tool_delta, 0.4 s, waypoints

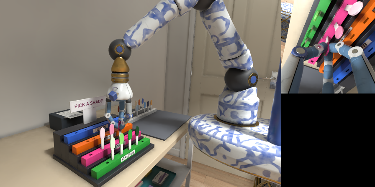R -68 213 558, 0 100 -4, -81 2 58, 0, tips 0 -9 146, 6 4 144, -6 4 145. Base. Camera 325, 0 18 98, 100 -3 0

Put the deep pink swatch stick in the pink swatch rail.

R499500499500500500500t500506497i497497498m504497498 B500500500
